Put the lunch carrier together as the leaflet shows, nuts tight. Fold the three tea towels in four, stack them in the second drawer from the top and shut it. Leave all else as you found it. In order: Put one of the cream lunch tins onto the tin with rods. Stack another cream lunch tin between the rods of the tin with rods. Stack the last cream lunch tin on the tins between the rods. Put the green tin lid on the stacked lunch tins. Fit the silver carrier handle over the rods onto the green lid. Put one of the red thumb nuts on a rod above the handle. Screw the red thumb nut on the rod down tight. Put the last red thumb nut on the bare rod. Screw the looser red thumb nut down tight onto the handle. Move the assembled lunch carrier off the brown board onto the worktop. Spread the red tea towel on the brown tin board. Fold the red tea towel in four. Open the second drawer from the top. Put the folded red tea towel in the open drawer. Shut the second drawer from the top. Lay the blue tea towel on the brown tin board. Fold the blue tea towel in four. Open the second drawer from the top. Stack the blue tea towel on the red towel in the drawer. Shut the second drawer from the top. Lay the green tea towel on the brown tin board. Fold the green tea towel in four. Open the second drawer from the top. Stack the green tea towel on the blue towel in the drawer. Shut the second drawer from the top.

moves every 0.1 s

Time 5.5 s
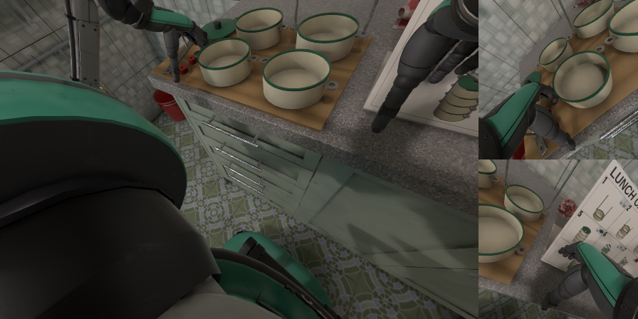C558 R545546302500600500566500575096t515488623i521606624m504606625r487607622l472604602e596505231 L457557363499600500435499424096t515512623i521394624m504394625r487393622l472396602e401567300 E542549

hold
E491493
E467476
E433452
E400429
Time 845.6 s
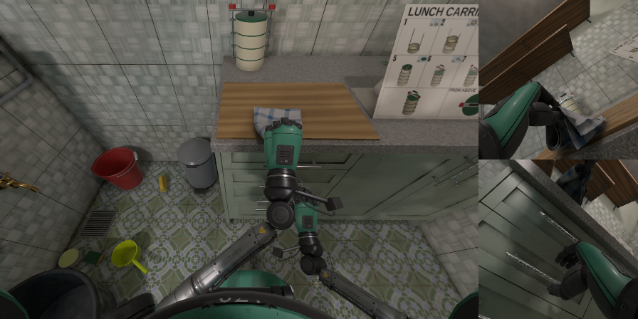C552 R548648326500553585500415553044t515517624i521576626m504576625r488577622l472579609e592590223 L526573337510533594497594467000t515459626i516445627m506455563r490457556l478458551e451602239 E500545

R498509516t500504499i500497499l500498500
R498511520t500501500i500498500m500499500l500499500
R499511520t500502500i500499500r500498500l500498500
R499510518t500507500i500497500m500498500l500498500
R499509515t500499500i500499500m500501500
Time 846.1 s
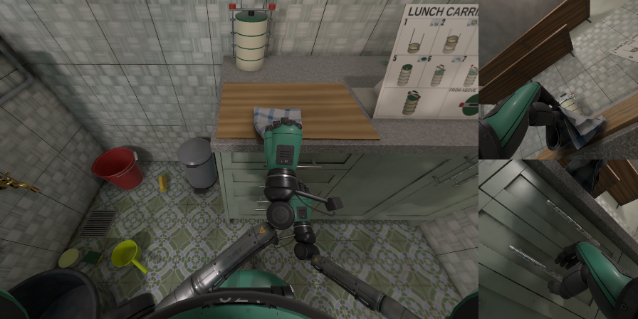C552 R547654336500553585500415553036t515522624i521573625m504575625r488575622l472576609e586594231 L526573337510533594497594467000t515459626i516445627m506455563r490458556l478458551e451602239 E500545

R499507512t500505499i500497500m500498500r500498500l500498500
R500506510t500498500i500499500m500499500
R500506510t500502500m500499500r500498500l500498500
R500505509t500506500i500497500m500499500
R500505507t500499500i500501500m500501500
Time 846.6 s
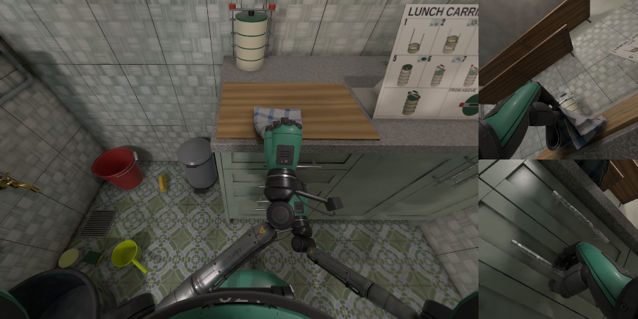C552 R547658341500553585500415553032t515525624i521570625m504574625r488572622l472574609e582596236 L526573337510533594497594467000t515459626i516445627m506455563r490458556l478458551e451602239 E500545

R500503505t500498500i500501500m500498500
R500502503i500501500
hold
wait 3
Rt500504500i500496500m500496500r500496500l500496500
hold
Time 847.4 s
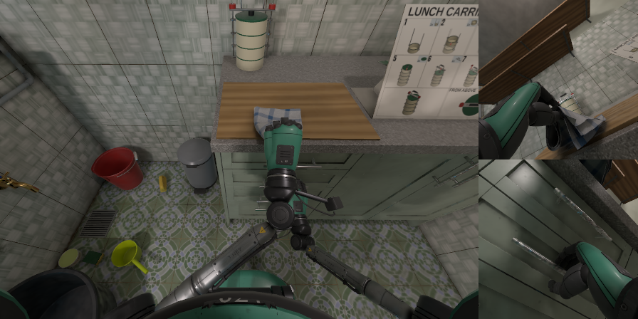C552 R547658342500553585500415553033t515522624i521571625m504571625r488571622l472573609e581597238 L526573337510533594497594467000t515459626i516445627m506455563r490458556l478458551e451602239 E500545

Rt500501500i500499500m500501500
Rt501510498i500495499m500498499
Rt500501500i500499500m500498500
Rt500507499i500496499m500497500
Rt499496501i500502501m500501501
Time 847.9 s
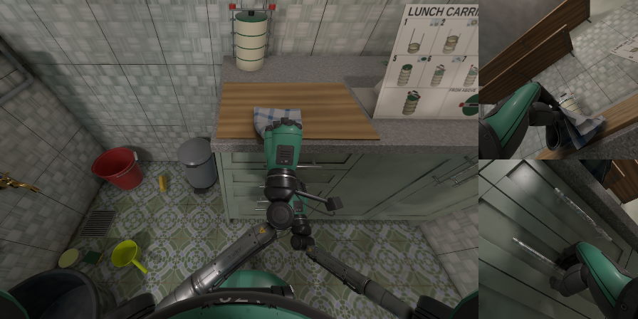C552 R547658342500553585500415553021t516530623i521565625m504567625r488568622l472570609e581597238 L526573337510533594497594467000t515459626i516445627m506455563r490458556l478458551e451602239 E500545

Rt499497501m500500501
Rt500500501i500498501m500496500r500496500l501496500
Rt500505499i500497499m500498499
Rt500501500i500498500m500498500r500498500l500499500
Rt500503499i500497499m500499500r500498500l500499500
